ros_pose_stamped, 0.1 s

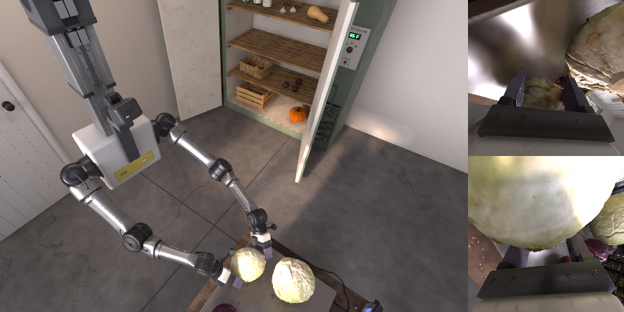R 766 1 104, 64 37 -67, 73 -2 68, 66. L 784 178 111, 62 -40 -68, 72 -6 69, 65. Base. Camera 992 -257 1295, -46 49 -74, 73 69 1
right_pose: {position: {x: 0.7663, y: 0.0014, z: 0.1044}, orientation: {x: 0.602, y: 0.688, z: 0.383, w: 0.130}}
right_gripper: {position: 0.0655}
left_pose: {position: {x: 0.7836, y: 0.1775, z: 0.1114}, orientation: {x: 0.717, y: 0.571, z: 0.129, w: 0.378}}
left_gripper: {position: 0.0646}
base: {forward: 0.0000, left: 0.0000, turn_left: 0.000}

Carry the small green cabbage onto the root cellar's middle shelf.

right_pose: {position: {x: 0.7715, y: 0.0158, z: 0.1430}, orientation: {x: 0.606, y: 0.675, z: 0.401, w: 0.125}}
right_gripper: {position: 0.0640}
left_pose: {position: {x: 0.7846, y: 0.1623, z: 0.1453}, orientation: {x: 0.718, y: 0.565, z: 0.117, w: 0.390}}
left_gripper: {position: 0.0640}
base: {forward: 0.0000, left: 0.0002, turn_left: 0.000}
